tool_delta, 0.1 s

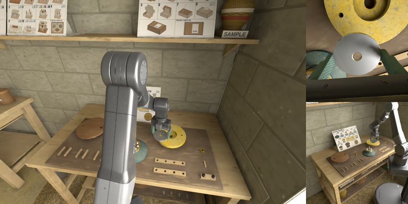R 47 600 561, 1 100 0, 90 -1 -43, 90. Base. Camera 730, 0 54 84, 100 0 0

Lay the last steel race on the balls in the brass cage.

R468459488501499493491 B500500500
